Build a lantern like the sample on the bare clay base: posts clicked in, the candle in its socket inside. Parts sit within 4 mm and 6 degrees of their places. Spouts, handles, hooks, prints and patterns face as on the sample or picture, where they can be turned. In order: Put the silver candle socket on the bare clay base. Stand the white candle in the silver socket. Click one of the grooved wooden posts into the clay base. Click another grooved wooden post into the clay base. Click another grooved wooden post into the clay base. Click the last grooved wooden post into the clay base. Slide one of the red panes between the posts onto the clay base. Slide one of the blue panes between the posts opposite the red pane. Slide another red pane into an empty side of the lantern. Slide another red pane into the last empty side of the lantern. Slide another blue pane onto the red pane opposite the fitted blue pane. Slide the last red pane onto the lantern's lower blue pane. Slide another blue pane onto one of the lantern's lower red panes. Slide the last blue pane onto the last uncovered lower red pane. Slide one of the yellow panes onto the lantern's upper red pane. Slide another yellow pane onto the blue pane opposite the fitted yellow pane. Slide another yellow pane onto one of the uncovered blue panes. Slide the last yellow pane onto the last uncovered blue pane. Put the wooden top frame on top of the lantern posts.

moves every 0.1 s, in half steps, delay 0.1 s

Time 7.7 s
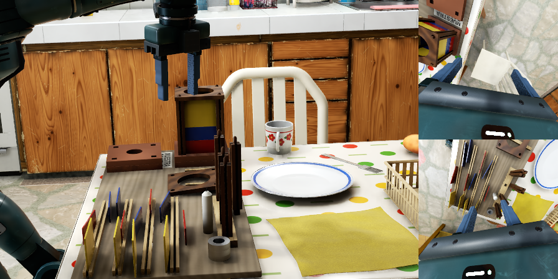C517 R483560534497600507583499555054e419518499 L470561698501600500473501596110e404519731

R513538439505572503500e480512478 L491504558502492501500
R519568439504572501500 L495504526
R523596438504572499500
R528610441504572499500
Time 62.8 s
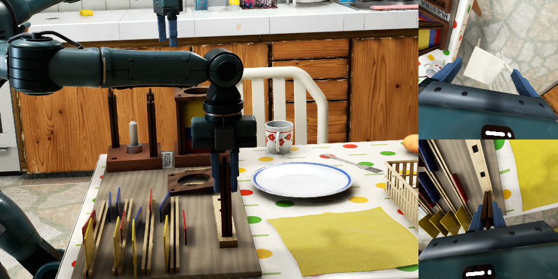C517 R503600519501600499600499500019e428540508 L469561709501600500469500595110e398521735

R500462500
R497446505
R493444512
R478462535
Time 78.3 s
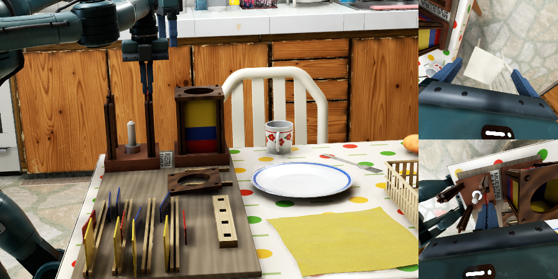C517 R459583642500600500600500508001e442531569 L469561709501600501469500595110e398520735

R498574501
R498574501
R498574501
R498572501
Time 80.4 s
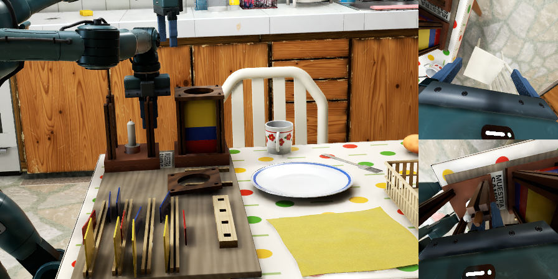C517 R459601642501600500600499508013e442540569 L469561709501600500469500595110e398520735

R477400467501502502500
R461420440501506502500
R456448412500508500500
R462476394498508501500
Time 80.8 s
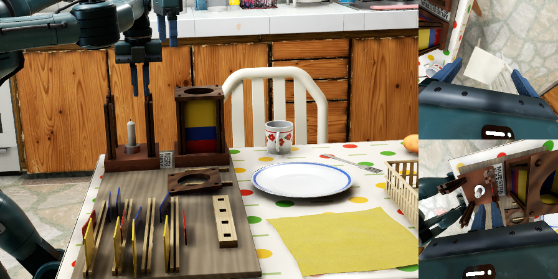C517 R454580636500600501600500507013e444529561 L469561709501600500469500595110e398520735

R476494384498508501500
R491502378499508502500
R507510378501508502500
R522522380501510502500
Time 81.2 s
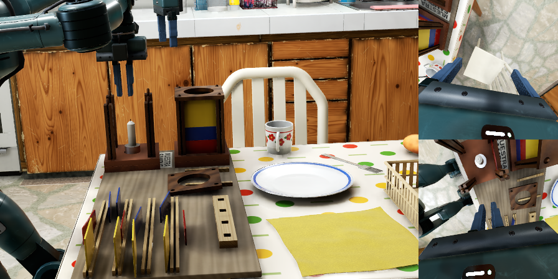C517 R449577612501600501600499501013e442528537 L469561709501600500469500595110e398520735

R533540384498510501500
R542556385498508501500e456524410
R551564389498508501500e454526419
R558566392500508500500e455524433
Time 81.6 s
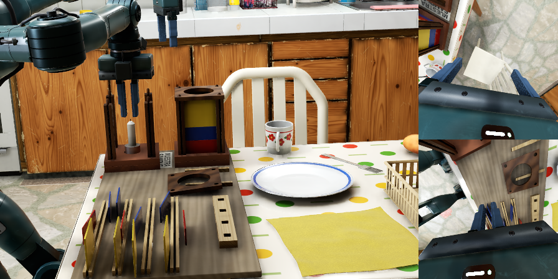C517 R455584587501600501600499494013e433533515 L469561709501600500469500595110e398520735

R562566397500508500500e459528447
R563566403498508501500e469524463
R555564419498508499500e480526478
R541564444e489528490
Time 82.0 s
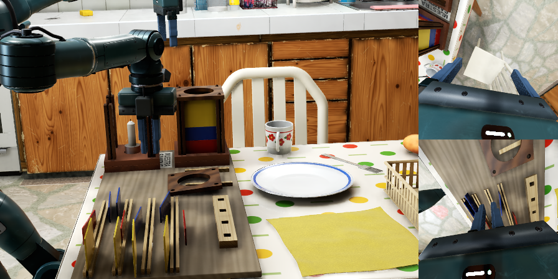C517 R468598565500600500599500488013e425538503 L469561708501600500469500595110e398520735

R525558469e495522497
R509552487500502500500e501520504
R501536498e501512502
R500518500
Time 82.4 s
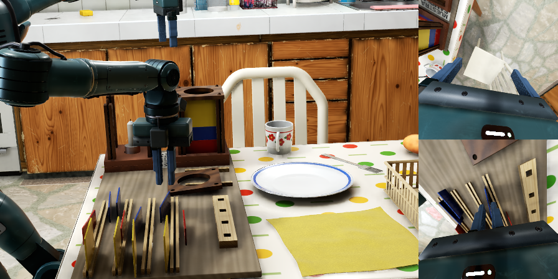C517 R474611556500600500599500486013e424543502 L469561709501600501469500595110e398520735

R501506502
R501500502
hold
hold
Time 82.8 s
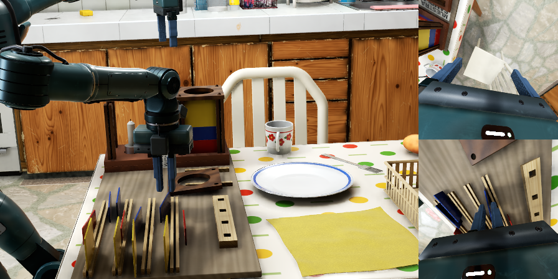C517 R474613556500600500599499485013e424544503 L469561709501600500469500595110e398521735

R499518498
R498532499499498498500
R498532499
R500520500500498500487
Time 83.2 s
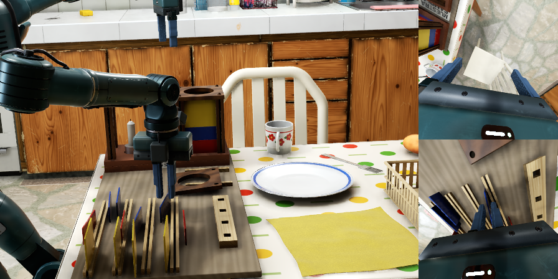C517 R474618556501600499599499486013e424545503 L469561709501600501469500595110e398521735

R500510500500500500500
hold
hold
R500498500
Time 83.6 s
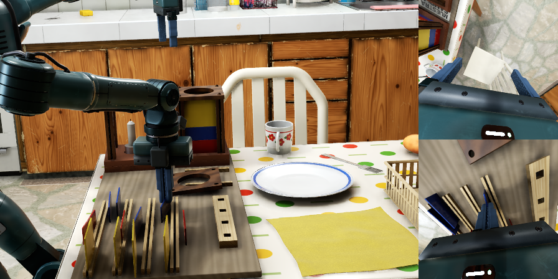C517 R474619556501600499599499486001e424547503 L469561709501600501469500595110e398521735

R500486500
R500466500
R500438500
R499414504
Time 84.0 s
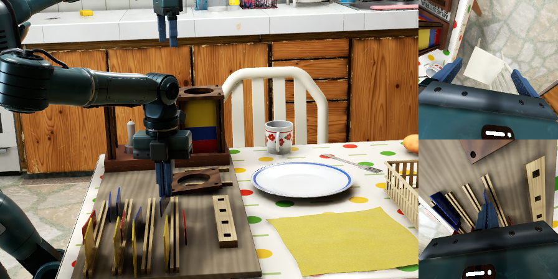C517 R474615556501600500599499486001e424545502 L469561709501600501469500595110e398521735

R491400521
R482398540500498500500
R470396566498494501500
R461398587498492501500e534454541
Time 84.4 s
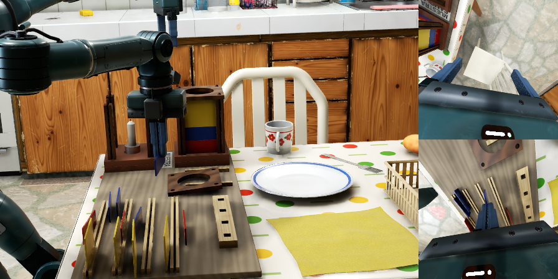C517 R471594562502600500599498487001e424538502 L469561709501600501469500595110e398521735

R455402597498492501500e539450554
R454412599498492501500e539452562
R452438602499492502500
R454464601499492502500
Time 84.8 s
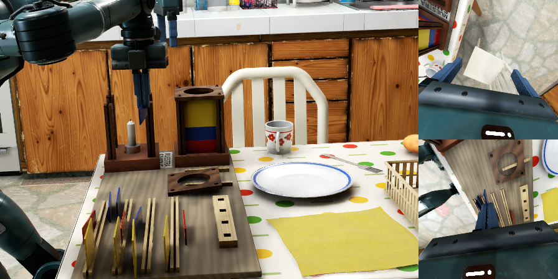C517 R461574583502600498600498493001e432528513 L469561709501600501469500595110e398521735

R454484601498492501500
R454494601500492500500
R452500602500492500500
R454502601498492501500
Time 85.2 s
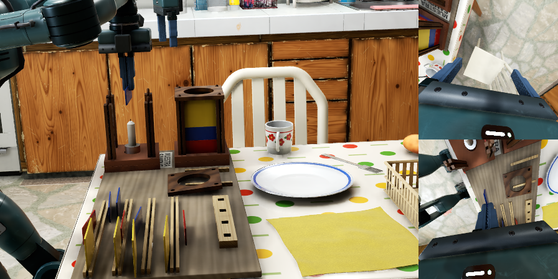C517 R452570605501600498600499499001e439524530 L469561709501600501469500595110e398521735

R454502601498492501500
R454500601500494500500
R454500599500492500500
R458500592500492500500
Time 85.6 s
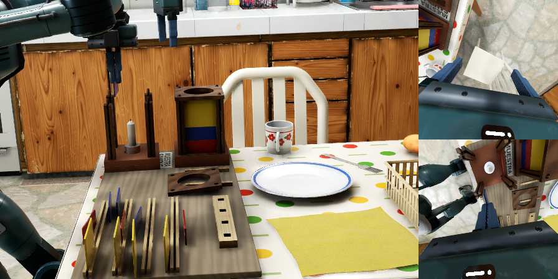C517 R442571626501600496600499504001e443523551 L469561709501600501469500595110e398521735

R468500573500494500500
R476502552500496500500
R488508526
R496516509
